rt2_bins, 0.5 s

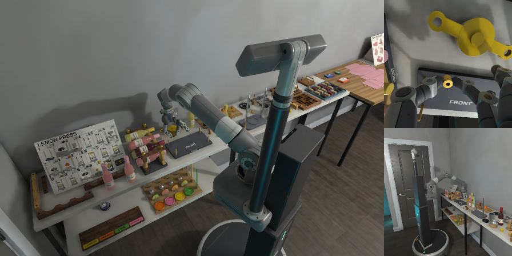R 702 -83 867, -13 -3 -99, -12 -99 5, 14, tips 0 -21 175, 30 95 176, 0 17 177, -30 95 176. Base. Camera -285 716 1906, 56 -55 -62, -71 -70 -1

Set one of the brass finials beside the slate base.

0 110 121 145 119 88 189 254 128 136 124 128 128 128 128 117 122 128 128 128 128 128 128
